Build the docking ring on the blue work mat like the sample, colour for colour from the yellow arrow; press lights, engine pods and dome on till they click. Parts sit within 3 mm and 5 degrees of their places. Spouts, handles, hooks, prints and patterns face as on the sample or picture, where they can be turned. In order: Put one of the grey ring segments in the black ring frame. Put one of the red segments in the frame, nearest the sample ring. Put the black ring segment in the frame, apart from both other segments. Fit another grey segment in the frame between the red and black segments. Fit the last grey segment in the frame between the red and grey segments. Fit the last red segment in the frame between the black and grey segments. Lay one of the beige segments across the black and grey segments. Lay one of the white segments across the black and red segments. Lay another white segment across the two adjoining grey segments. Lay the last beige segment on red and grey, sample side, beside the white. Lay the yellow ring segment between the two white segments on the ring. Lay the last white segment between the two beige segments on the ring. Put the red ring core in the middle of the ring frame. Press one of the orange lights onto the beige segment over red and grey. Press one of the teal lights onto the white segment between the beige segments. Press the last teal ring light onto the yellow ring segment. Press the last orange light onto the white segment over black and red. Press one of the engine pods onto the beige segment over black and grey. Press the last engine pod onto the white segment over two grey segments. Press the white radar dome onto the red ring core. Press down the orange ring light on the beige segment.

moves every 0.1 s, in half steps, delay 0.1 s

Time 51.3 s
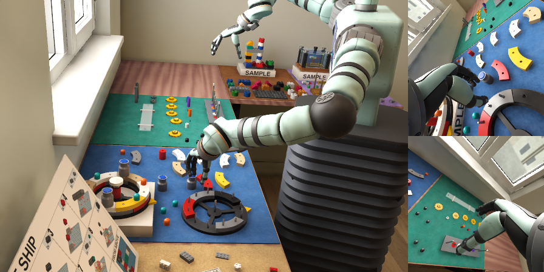C526 R531595618500600500404500527081t513490603i518589604m503590605e586538679 L510653501498600500559501419035t512484604i518437605m504437605e575577441

L447490556500462500500
L447494556500462500500
L447496556501460502500
L447496556501460502500
L447496556500462500500
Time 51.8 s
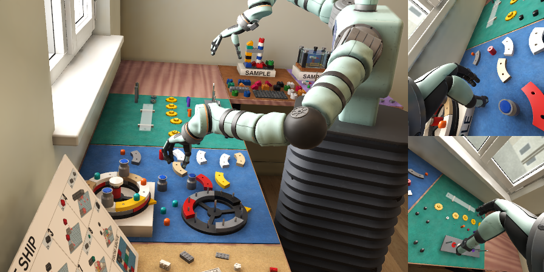C526 R531595618500600500404500527081t513490603i518589604m503590605e586538679 L494651516499600500584501445035t512484604i518437605m504437605e566589451

L447496556500462500500
L448498555500460500500
L448498555500462500500
L448498558500462500500
L448498558500462500500
